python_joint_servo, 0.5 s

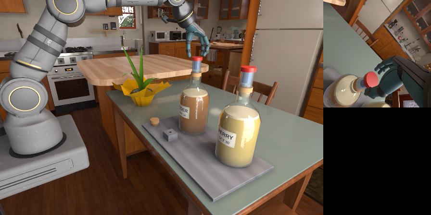R joints -4 28 -18 62 11 54 -7, 622 -65 337, 1 -2 -100, 99 -12 2, 49, tips 12 8 105, 18 70 106, 3 70 105. Torso joints 531. Base. Camera 116 -607 423, 50 78 -39, 84 -54 -1
arm.servo_j([-0.065, 0.481, -0.314, 1.083, 0.193, 0.938, -0.116])
arm.gripper.move(0.049)
arm.move_thumb(0.012, 0.008, 0.105)
arm.move_index(0.018, 0.070, 0.106)
arm.move_middle(0.003, 0.070, 0.105)
torso.move(0.531)
base.move(0.000, 0.000, 0.000)

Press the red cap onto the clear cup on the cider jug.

arm.servo_j([-0.104, 0.356, -0.323, 1.273, 0.157, 0.871, -0.110])
arm.move_middle(0.003, 0.071, 0.106)
